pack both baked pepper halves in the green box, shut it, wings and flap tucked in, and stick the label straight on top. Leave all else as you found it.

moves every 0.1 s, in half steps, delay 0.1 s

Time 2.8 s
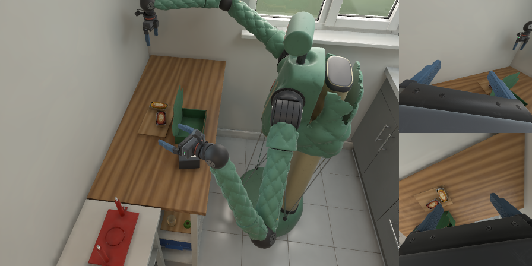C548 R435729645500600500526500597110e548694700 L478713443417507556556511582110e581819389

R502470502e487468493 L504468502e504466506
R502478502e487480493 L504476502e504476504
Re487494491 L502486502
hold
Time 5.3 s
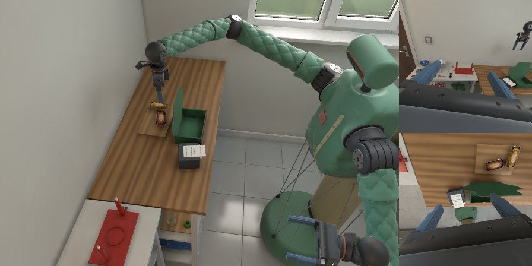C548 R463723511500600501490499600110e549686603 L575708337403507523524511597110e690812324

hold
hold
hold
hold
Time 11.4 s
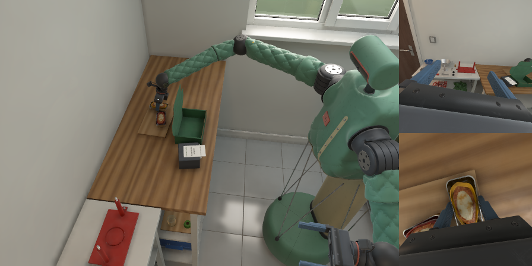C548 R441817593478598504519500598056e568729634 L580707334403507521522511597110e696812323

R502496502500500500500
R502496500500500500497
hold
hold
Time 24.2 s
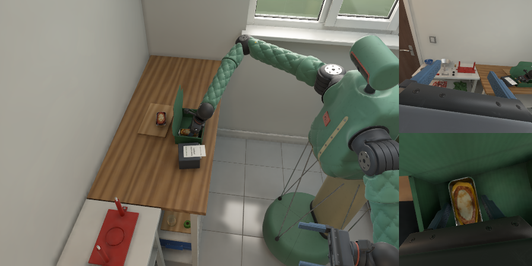C548 R490818537456589506512500599072e573732640 L580708333403507521522511597110e696812322

R504478502
R510454501
R516426503500498500500e507468510
R519408509500496500500
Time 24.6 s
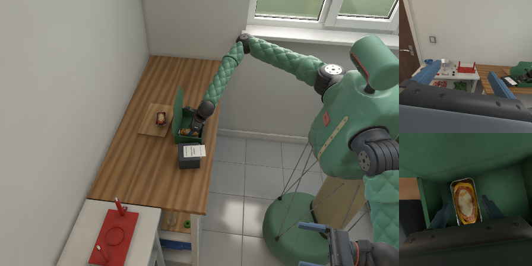C548 R491812537456589505512500599072e574731641 L580708333403507521522511597110e696812322

R516404527500492500500
R513404547500486500500
R510418565502480498500e555468546
R505418576502476498500e564470550
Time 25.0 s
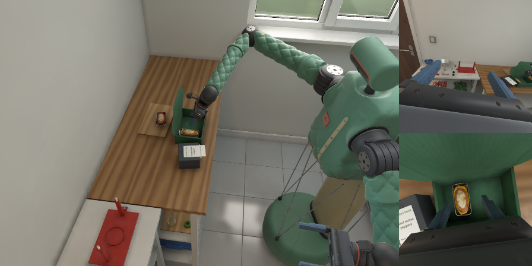C548 R494792544455589502504500600072e582723648 L580708333403507521522511597110e696812322

R503422580502474498500e565476548
R501426580500474498500e567486546
R497426576500472498500e559486536
R495428577502472498500e554492532
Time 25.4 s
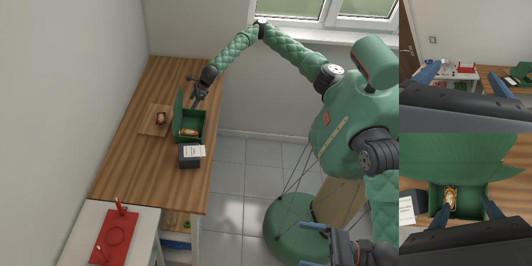C548 R495776560457590494485499599072e597718659 L580707334403507521522511597110e696812322

R489428579502470500500e550488527
R485430579502466500500
R481436575502466498500
R477438576502464498500
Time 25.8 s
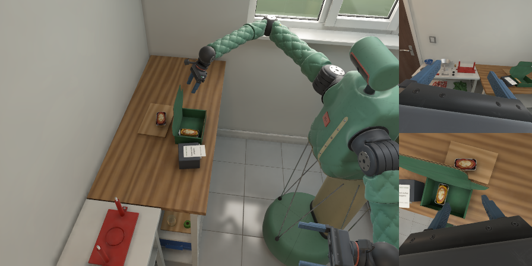C548 R492761577460591485462498592072e610716666 L580707334403507521522511597110e696812322

R472450566504464498500
R468458560504462500500
R465468548502462500500
R465480541502464498497
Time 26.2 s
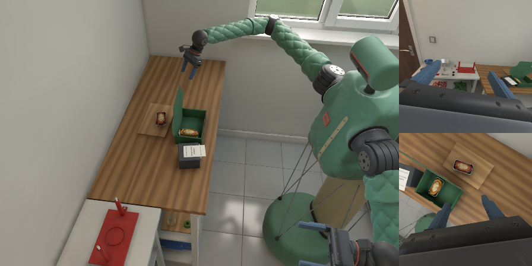C548 R486752591467591477438497579072e613715667 L580707334403507521522511597110e696812322

R460490529502464498500
R457500519504464500500e452490475
R455512509504464500500
R454522499502462498500
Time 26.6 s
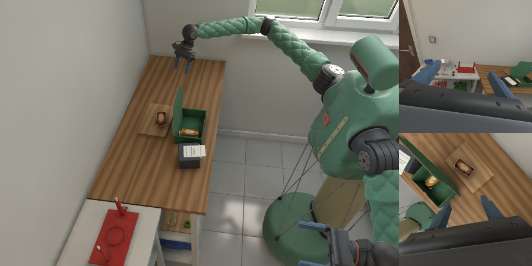C548 R477751597475592470419497559069e607714664 L580707334403507521522511597110e696812322

R453536487502462498500
R452546475502464500500
R451560461504464500500
R453570453504466500500e418516441
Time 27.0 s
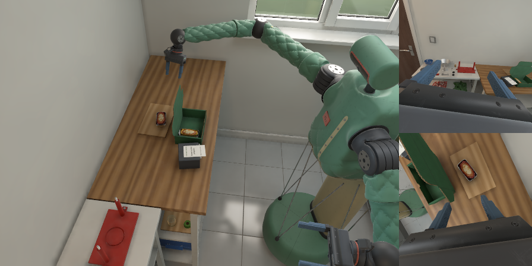C548 R466760594486593466406498535069e595715657 L580707334403507521522511597110e696812322

R456574445502468500500e422514439
R460572443502470500500
R466572438502474500500
R470572438502478500500
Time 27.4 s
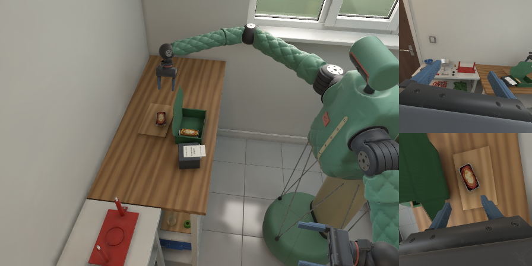C548 R456777582495594465401499511069e580719646 L579708334403507521522511597110e696812322

R472574440502478500500
R474570442500480500500e439528434
R479552453500486500500e454522445
R488532471500490500500
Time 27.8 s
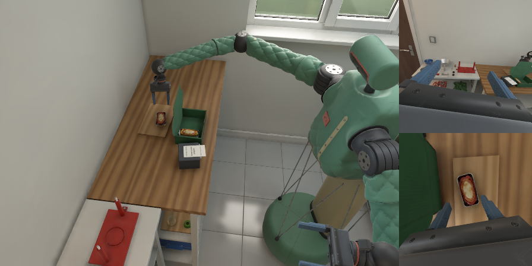C548 R449792570501594465400500496069e568725635 L579707334403507521522511597110e696812322

R497518484
hold
hold
hold
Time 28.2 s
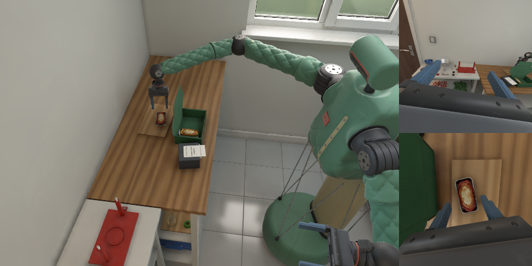C548 R448796567503594465400500493069e564727631 L580707334403507521522511597110e696812323

hold
hold
R500512498
R502530494
R503548490
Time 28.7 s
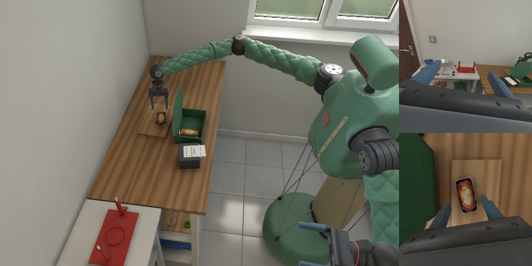C548 R448797566503594465400500493069e564727631 L580708333403507521522511597110e696812323

R503558488500500500497
R503562488e480528473
R503556490
R504544494500500502497
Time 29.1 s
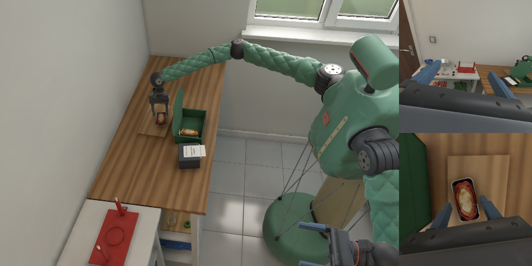C548 R448809564503594466400500493066e563733628 L580708334403507521522511597110e696812323

R504532496
R502514498500500500497
hold
R502498500500500500497
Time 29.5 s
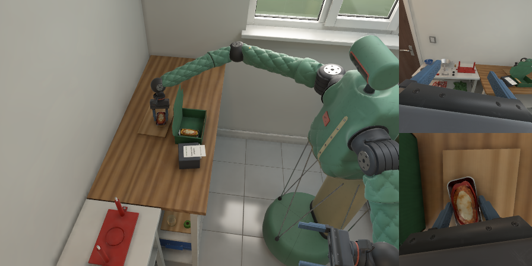C548 R448816563503594466400500493060e562736627 L580707334403507521522511597110e696812323

hold
R502498502500500500497
hold
R502496500500500500497
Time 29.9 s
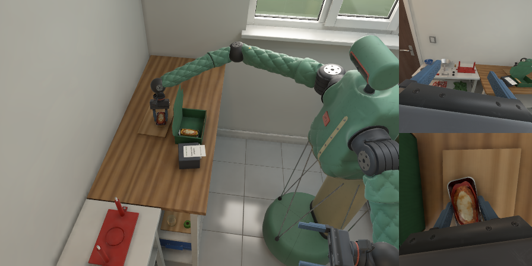C548 R448817563503594466400500493056e562736627 L580708333403507521522511597110e696812322

R502496500
hold
R502496502500500502497
R502486502
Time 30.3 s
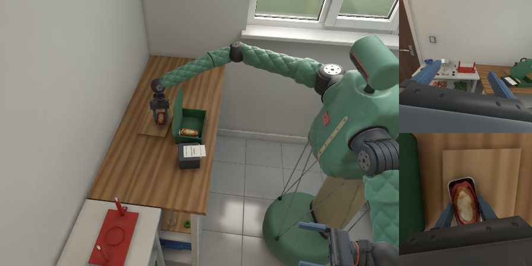C548 R448817563503594466400500493054e562736627 L580708334403507521522511597110e696812322

R502468502
R507444508500502500500e494478498
R513422517500506500500e507464514
R522406533500512500500
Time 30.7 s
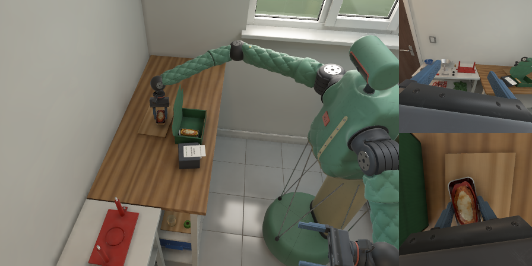C548 R448811563502594466400500493053e563733629 L580708334403507521522511597110e696812322

R529406546500516500500
R534410554500520500500
R536412556500522498500e539468543
R538416554498522498500e539468539
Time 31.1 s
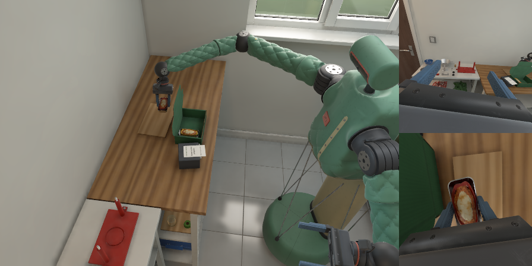C548 R454792571498594466400499505053e572725639 L580707334403507521522511597110e696812323

R538414552498522500500e545468541
R541414549500522500500
R543410549500524500500
R545412549500526500500
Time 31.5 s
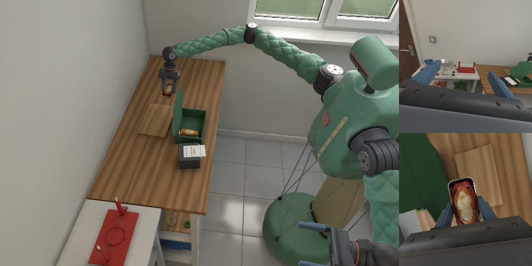C548 R462775582492594466402500521053e583718649 L580707334403507521522511597110e696812322

R547416547500528500500
R551418545500530498500e546480531
R555416544500532498500e552480532
R559422538500534500500e552484531
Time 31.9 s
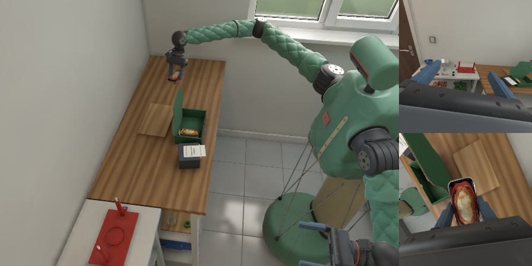C548 R472757593486594469409500541053e597714659 L580707334403507521522511597110e696812322

R558434530500536500500
R556444522500536500500
R553454516500536500500
R548472505500536500500
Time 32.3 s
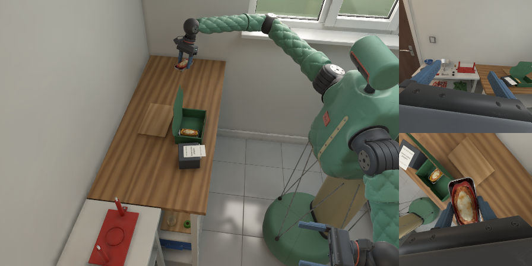C548 R484743599478594474423499564053e610712666 L580707334403507521522511597110e696812322

R544484497500536500500
R541498489500534498500
R537512479498534498500
R532528468498536500500
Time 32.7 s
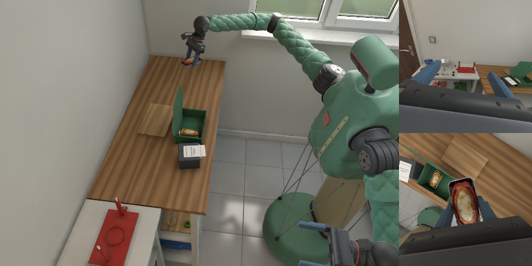C548 R493739599472594481442500582053e618713669 L580707334403507521522511597110e696812322

R527542460500536500500
R523558450500536500500e481500491
R514568443500534500500e469498486
R508576439500532500500e461500483
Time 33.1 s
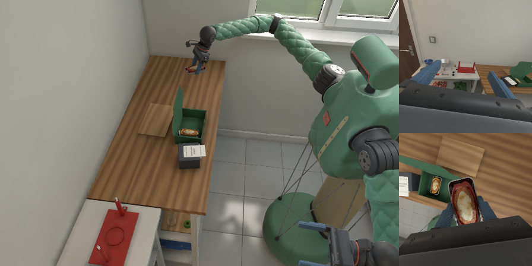C548 R499749591468594488466500594053e619714670 L580707334403507521522511597110e696812322

R504580438500528500500
R502580440500526500500
R498580440500524500500
R494582440500522500500
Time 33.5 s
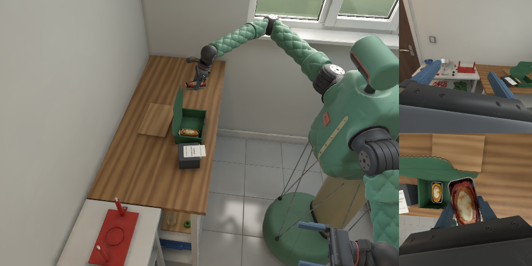C548 R499766578466594496488500599053e611715666 L579707334403507521522511597110e696812322

R490582443498520500500
R490582443498518500500e435512462
R490578445500516500500e435510460
R493564452500514500500e439512458
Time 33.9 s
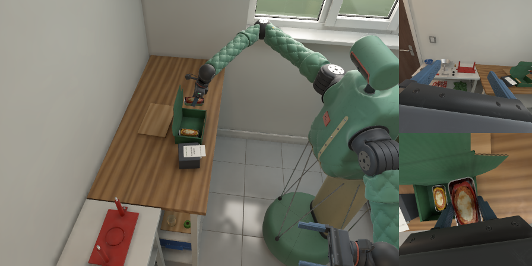C548 R496785566466594501503500600053e598718660 L580707334403507521522511597110e696812322

R496550464500512500500
R497526480
hold
R504498500
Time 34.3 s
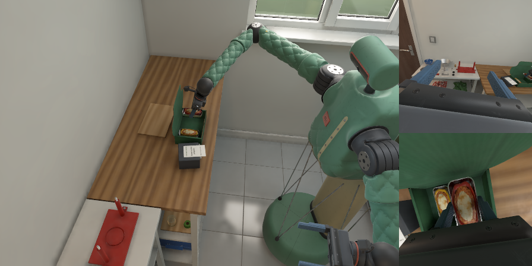C548 R494796558466594504512500599053e589721654 L579708333403507521522511597110e696812322

hold
hold
hold
R500514502500502500500
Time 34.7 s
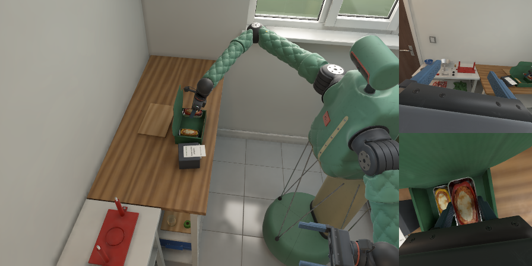C548 R495796557466594504511500599053e589721654 L580707334403507521522511597110e696812322

R498532502
R498554502
R496566502
R496568502e481520485
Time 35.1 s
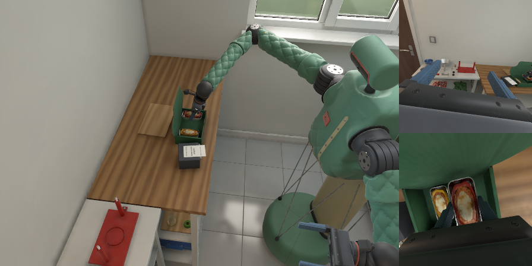C548 R494803557466594504512500599053e588723653 L580708333403507521522511597110e696812322

R496556502
R498540502
R502530500500500502519
R502512500
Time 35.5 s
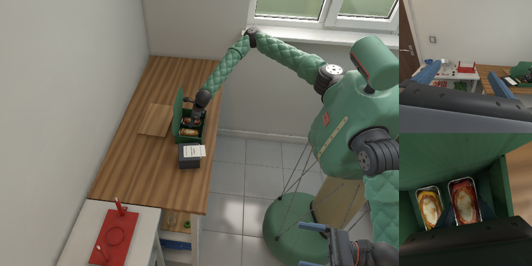C548 R493816558466594504512500599053e586727651 L580708334403507521522511597110e696812322

hold
hold
hold
hold
R506478500 L491502519498504498500
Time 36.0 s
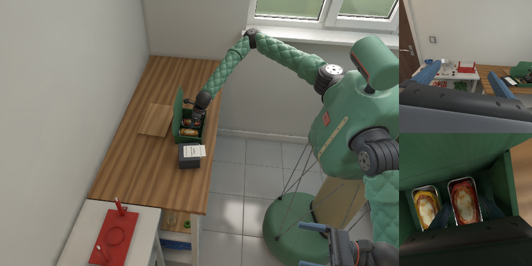C548 R493818558466594504512500599072e585728651 L580708334403507521522511597110e696812322

R510454499 L479508538496508496500
R514426501500498500500e509474507 L466516560492512495500
R518406505500494500500e515468515 L455522577489514493500
R515394515498486500500e532468524 L448526588489518491500
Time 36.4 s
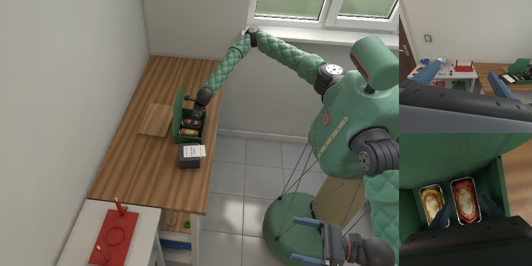C548 R494810557466594504512500599072e587725653 L575710341404510526527514595110e695810320

R510402525498476502500e540474527 L448526588489518489497
R502408532498468504500e542476527 L446524592489520489500
R500418534496464504495e544484527 L444528594489520489493
R498426532496462502500 L446526590489518491500
